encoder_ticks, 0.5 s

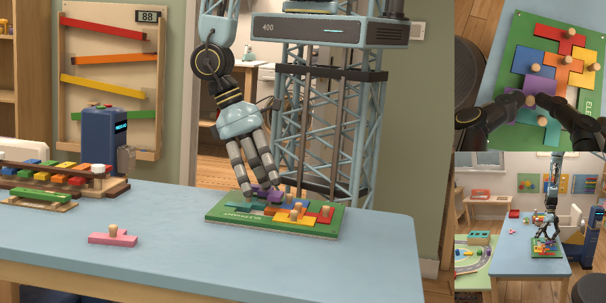R joints -13 57 -5 120 -104 -33 81, 515 196 67, -17 44 -88, 84 53 10, 12, tips 0 -19 175, 30 111 168, 0 16 178, -30 109 168. Torso joints 675. Camera 1534 885 388, -77 -60 -21, -62 78 6
1901,2701,1990,3414,868,1671,2967,12,0,-19,175,30,111,168,0,16,178,-30,109,168,675

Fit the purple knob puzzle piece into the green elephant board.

1906,2718,1995,3405,881,1675,2952,0,0,-16,174,30,110,168,0,12,176,-30,110,168,675
